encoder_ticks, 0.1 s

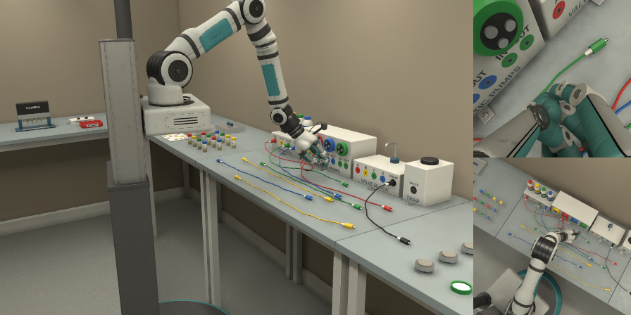R joints -19 53 111 -119 30 -46, 639 81 63, 59 -26 -77, -81 -9 -59, 21, tips 0 31 92, 8 -2 147, -4 -10 127, 7 -12 110, -6 -2 146. Torso joints 767. Base. Camera -125 -1477 578, 25 93 -27, 96 -27 -3
1835,2652,3310,695,2389,1522,21,0,31,92,8,-2,147,-4,-10,127,7,-12,110,-6,-2,146,767,0,0,2048

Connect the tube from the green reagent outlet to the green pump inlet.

1832,2662,3282,839,2419,1550,31,0,28,99,8,-2,146,-13,-18,110,12,-17,93,-3,-2,145,767,0,0,2048
